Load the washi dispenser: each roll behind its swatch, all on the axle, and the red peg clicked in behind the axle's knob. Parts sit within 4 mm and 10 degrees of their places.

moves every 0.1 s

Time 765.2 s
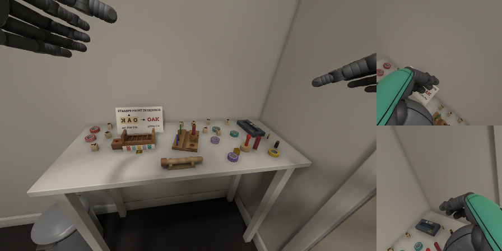C530 R571504312464554576587490549096t515488623i521606624m504606625r487607622l472604602e632524230 L470491306568532566572490431096t515512623i521394624m504394625r487393622l472396602e390525246 E491516

hold
E509504
E533513
E566526
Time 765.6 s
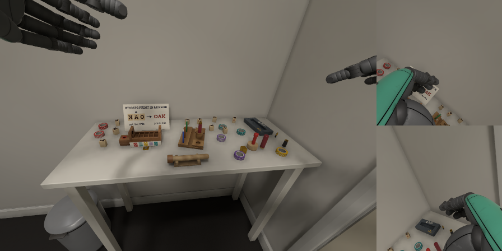C532 R578504307469554578590490542096t515488623i521606624m504606625r487607622l472604602e633523221 L476490308572532561567490426096t515512623i521394624m504394625r487393622l472396602e392524255 E495517

E599539
E622548
E631552
E625549
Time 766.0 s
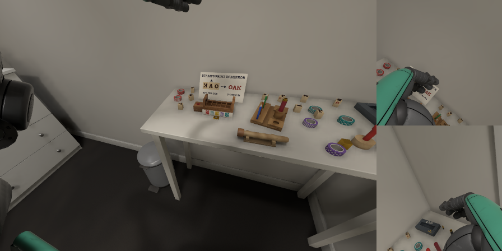C542 R609500265510554583599490494096t515488623i521606624m504606625r487607622l472604602e616519162 L521486314593532519523490403096t515512623i521394624m504394625r487393622l472396602e421520307 E524529

E604541
E570527
hold
hold
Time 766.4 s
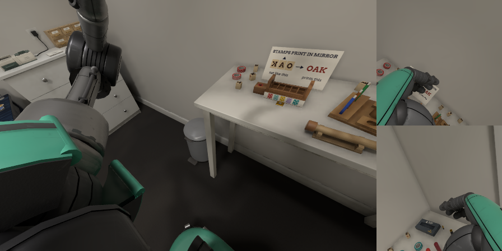C546 R617499234535554576593490465096t515488623i521606624m504606625r487607622l472604602e593518134 L547485307594532491494490401096t515512623i521394624m504394625r487393622l472396602e449519330 E541536

hold
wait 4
Rm500498500
Ri498500500m500481499r500489501l500498501
Ri496500500m500456485r500458494l502476507
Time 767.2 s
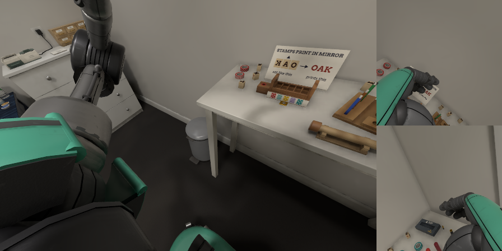C546 R617499233535554576593490464096t515488623i521606624m504602625r487605622l472604602e592518133 L547485306594532490493490401096t515512623i521394624m504394625r487393622l472396602e450519331 E542536

Ri495500500m502444462r502436467l506446496
Rm502457456r503447447l507438468
Ri498500500m502480467r502475452l504460454
Rm501495486
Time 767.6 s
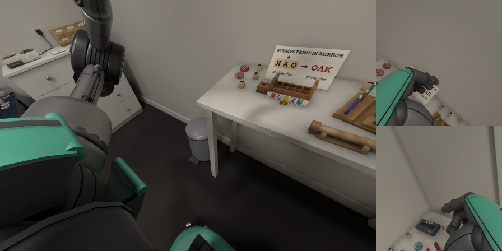C546 R617499233535554576593490464072t515488623i516604624m506546586r490540582l478542588e592518133 L547485306594532490493490401096t515512623i521394624m504394625r487393622l472396602e450519331 E542536

Rm500499493l501500485
Rm500500495r500500498l501500497
Rl501500498 B501503500
B503510500
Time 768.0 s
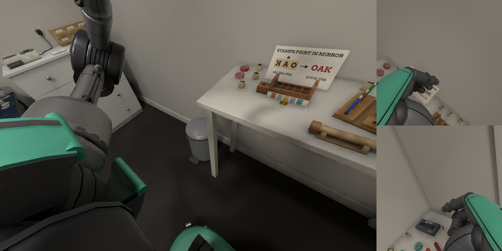C546 R617499233535554576593490464072t515488623i516605624m506543574r490540567l479539563e592518133 L548485306594532490493491401096t515512623i521394624m504394625r487393622l472396602e450519331 E542536

Rl500500498 B506519499
Rl500500498 B508528499
B511537499
B514546499
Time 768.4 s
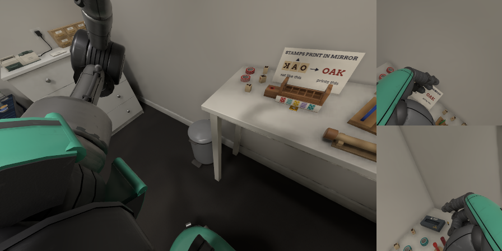C546 R617499233535554576593490464072t515488623i516605624m506543574r490540567l478539560e592518133 L548485306594532490493491401096t515512623i521394624m504394625r487393622l472396602e450519331 E542536

B516552499
B517557498
B518561498
B519564498
